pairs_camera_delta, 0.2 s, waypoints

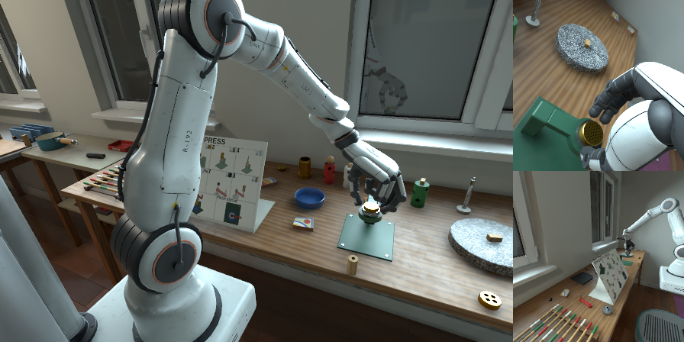R 328 90 780, 5 90 44, 88 17 -45, 48, tips 21 32 176, 34 101 178, 9 102 178, -14 59 85, -31 56 78. Base. Camera 1397, -7 -88 -46

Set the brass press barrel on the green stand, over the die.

position x=-1 y=-14 z=-7 grip=+13 thumb thumb_x=+0 thumb_y=-9 thumb_z=+0 index index_x=+0 index_y=+7 index_z=+0 middle middle_x=+0 middle_y=+7 middle_z=+0 ring ring_x=+0 ring_y=+0 ring_z=+6 little little_x=+0 little_y=+0 little_z=+5
